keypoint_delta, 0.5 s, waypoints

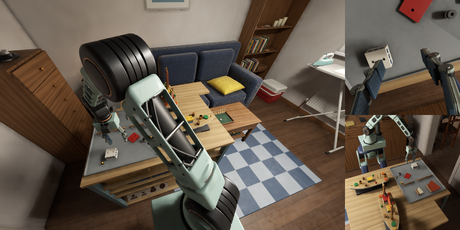R -311 574 376, 0 100 0, 98 0 22, 71. Base. Head -16 45. Camera 1532, 0 71 71, 100 0 0

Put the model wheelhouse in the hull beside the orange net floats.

R437547471498500501498501501 B500500500
